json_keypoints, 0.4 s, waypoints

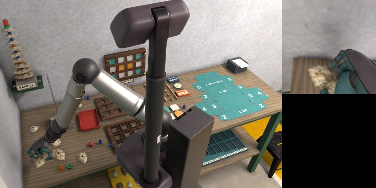R 462 397 100, -14 17 -98, 76 65 0, 34, tips 15 13 111, 15 79 112, 6 45 63, -10 43 57, -22 42 51. Base. Camera -425 540 1152, 57 -52 -64, -67 -74 1
{"arm": {"points": [478.8, 376.2, 217.0, 441.5, 379.3, 99.8, 482.7, 414.2, 100.1], "thumb": [15.3, 13.3, 111.5], "index": [15.1, 79.4, 111.7], "middle": [6.5, 45.2, 63.3], "ring": [-10.2, 42.7, 56.7], "little": [-22.2, 41.8, 51.2]}, "base": [0.0, 0.0, 0.000]}

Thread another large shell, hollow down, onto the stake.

{"arm": {"points": [515.8, 334.2, 321.5, 486.3, 351.1, 204.8, 520.8, 368.1, 204.9], "thumb": [15.7, 27.2, 108.5], "index": [16.9, 68.1, 108.7], "middle": [6.5, 44.8, 63.9], "ring": [-10.3, 42.8, 56.7], "little": [-21.7, 41.3, 51.6]}}
